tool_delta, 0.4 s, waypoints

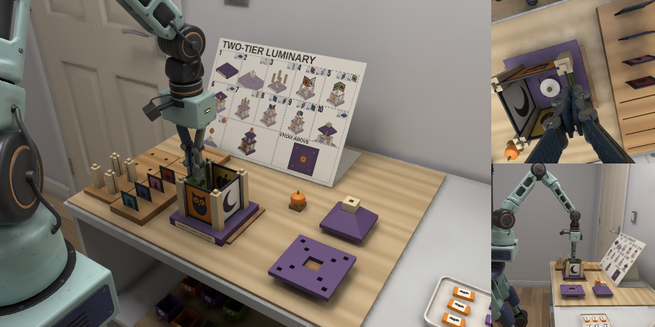R -122 530 833, 0 100 0, -82 0 57, 1. Base. Camera 1447, -1 53 85, 100 3 0

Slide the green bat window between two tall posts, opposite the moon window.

R500500501500501500511 B500500500
